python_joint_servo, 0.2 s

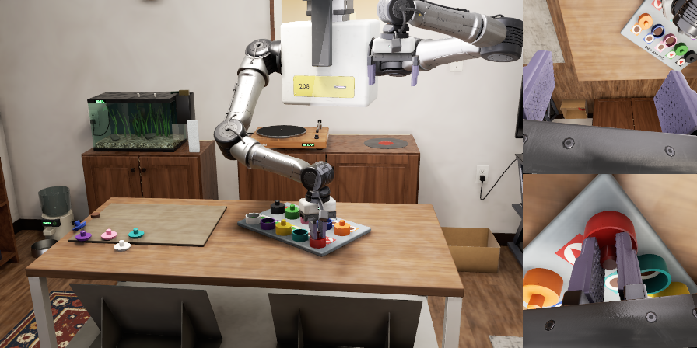R joints 53 3 -88 77 -126 82 40, 445 81 56, 0 0 -100, 59 -81 0, 15. L joints 107 57 -84 113 107 -105 59, 448 280 502, 0 0 -100, 0 -100 0, 94. Torso joints 717. Base. Camera 1876 496 705, -88 -36 -30, -37 93 -3
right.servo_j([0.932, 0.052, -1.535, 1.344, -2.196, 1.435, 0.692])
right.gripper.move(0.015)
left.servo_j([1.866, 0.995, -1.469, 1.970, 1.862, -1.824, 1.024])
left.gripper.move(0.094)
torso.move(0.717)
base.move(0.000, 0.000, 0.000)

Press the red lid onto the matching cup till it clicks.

right.servo_j([0.929, 0.050, -1.537, 1.338, -2.197, 1.431, 0.690])
right.gripper.move(0.029)
